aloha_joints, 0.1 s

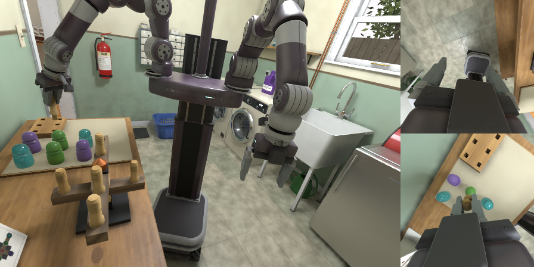R joints 48 5 68 71 -46 29 97, 278 -548 1044, -11 -41 -91, -96 27 0, 22. L joints 8 39 23 77 0 40 -8, 515 251 1039, 0 0 -100, 0 -100 0, 94. Torso joints 856. Base. Camera 932 73 1351, -89 -2 -45, -10 98 15
[0.137, 0.675, 0.410, 1.352, 0.000, 0.705, -0.136, 1.00, 0.839, 0.088, 1.195, 1.244, -0.809, 0.508, 1.697, 0.24, 0.856, 0.000, 0.000, 0.000]

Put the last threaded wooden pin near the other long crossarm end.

[0.137, 0.675, 0.410, 1.352, 0.000, 0.705, -0.137, 1.00, 0.669, -0.010, 1.231, 1.310, -0.766, 0.575, 1.816, 0.13, 0.856, 0.000, 0.000, 0.000]
